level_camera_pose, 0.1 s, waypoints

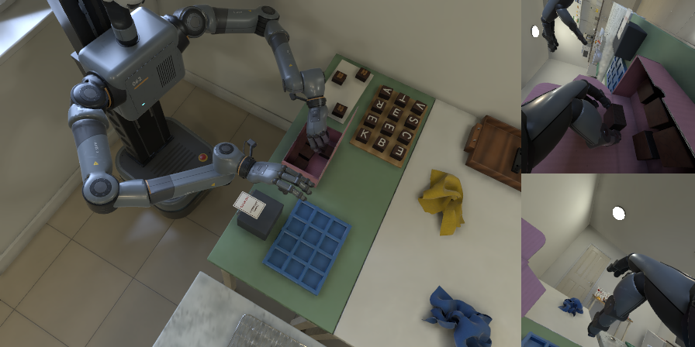R 149 953 396, 76 50 -41, 44 -86 -25, 96, tips 17 -13 122, 29 106 123, 6 107 125, -18 107 121. L 269 1093 621, 48 82 -31, 28 19 94, 24, tips 17 -15 123, 25 -68 124, 6 -44 67, -13 -42 60. Base. Camera 1197, 5 91 42, 100 -5 0
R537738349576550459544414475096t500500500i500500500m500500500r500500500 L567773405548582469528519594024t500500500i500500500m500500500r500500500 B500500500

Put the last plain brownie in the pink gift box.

L564774397544582464537519591010t501495499i499504499m500500501r500500501
